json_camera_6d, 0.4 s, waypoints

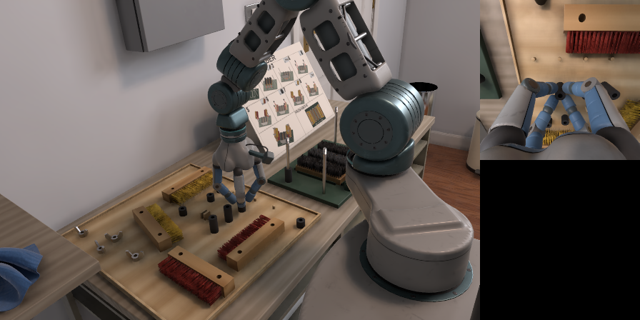R 1 89 967, 9 88 47, -99 11 -1, 17, tips 0 -18 158, 19 0 157, 0 18 158, -17 0 158. Base. Camera 584, -8 -88 -47
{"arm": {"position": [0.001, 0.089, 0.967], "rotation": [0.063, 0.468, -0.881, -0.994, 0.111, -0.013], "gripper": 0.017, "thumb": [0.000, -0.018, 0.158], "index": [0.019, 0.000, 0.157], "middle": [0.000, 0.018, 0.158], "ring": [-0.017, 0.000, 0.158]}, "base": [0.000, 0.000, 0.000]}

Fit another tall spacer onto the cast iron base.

{"arm": {"position": [0.001, 0.087, 0.966], "rotation": [0.063, 0.468, -0.882, -0.994, 0.111, -0.013], "gripper": 0.000, "thumb": [0.000, -0.007, 0.152], "index": [0.002, 0.000, 0.148], "middle": [0.000, -0.001, 0.148], "ring": [0.001, 0.000, 0.148]}, "base": [0.000, 0.000, 0.000]}
